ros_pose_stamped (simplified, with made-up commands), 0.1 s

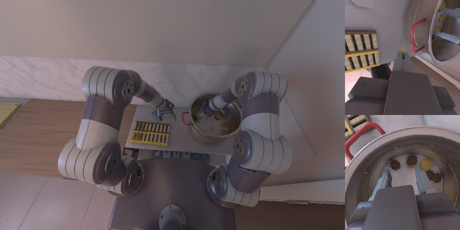R 474 -139 954, 16 39 -91, 96 -27 5, 56. L 405 38 1004, 7 -48 -87, -15 -87 47, 4. Base. Camera 13 5 1612, 55 5 -84, 9 -100 0
right_pose: {position: {x: 0.4744, y: -0.1394, z: 0.9537}, orientation: {x: -0.774, y: -0.595, z: -0.186, w: 0.110}}
right_gripper: {position: 0.0558}
left_pose: {position: {x: 0.4046, y: 0.0379, z: 1.0041}, orientation: {x: 0.966, y: -0.064, z: 0.052, w: 0.246}}
left_gripper: {position: 0.0036}
base: {forward: 0.0000, left: 0.0000, turn_left: 0.000}

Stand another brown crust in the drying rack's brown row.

right_pose: {position: {x: 0.4865, y: -0.1433, z: 0.9263}, orientation: {x: -0.805, y: -0.574, z: -0.127, w: 0.077}}
left_pose: {position: {x: 0.3841, y: 0.0938, z: 0.9795}, orientation: {x: 0.980, y: -0.054, z: 0.037, w: 0.188}}
left_gripper: {position: 0.0000}
base: {forward: -0.0001, left: -0.0001, turn_left: 0.000}
